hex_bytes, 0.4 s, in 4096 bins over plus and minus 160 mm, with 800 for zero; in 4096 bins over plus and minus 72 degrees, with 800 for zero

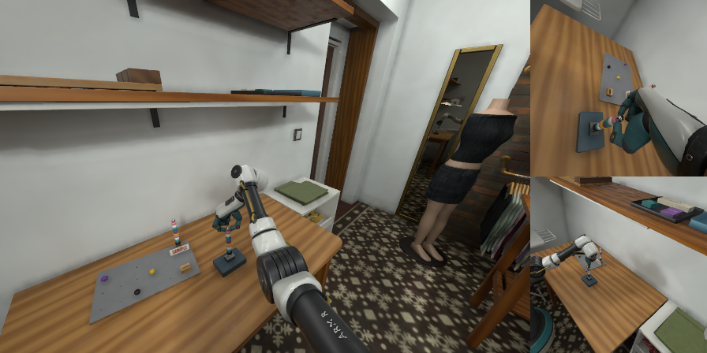R -125 462 546, 0 100 0, -98 0 -21, 4, tips 17 33 106, 18 61 108, 7 43 74, -10 40 66, -21 39 60. Base. Camera 628, 1 40 92, 100 -3 0

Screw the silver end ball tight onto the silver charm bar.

7F37FE8037FF80290EFF68068267E38177B77E28007FB7DC8018017DA8098007D8800800800
